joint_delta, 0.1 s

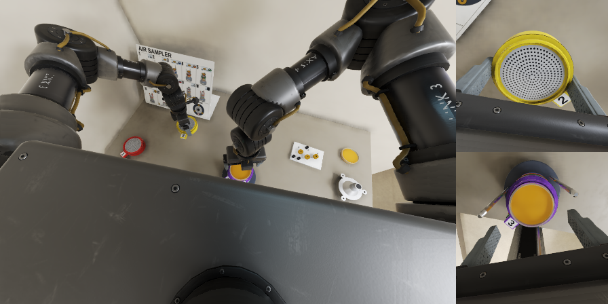R joints 98 -10 -110 128 -68 -7 29, 290 -4 231, 0 1 -100, 29 -96 0, 102. L joints 82 36 -121 91 -54 -8 -94, 502 312 76, 1 0 -100, -85 -53 -1, 105. Torso joints 879. Base. Camera 108 13 750, 39 8 -92, 20 -98 0

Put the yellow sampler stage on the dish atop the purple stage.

R552553542545496555498502 L549492513610446488546490 B500500500
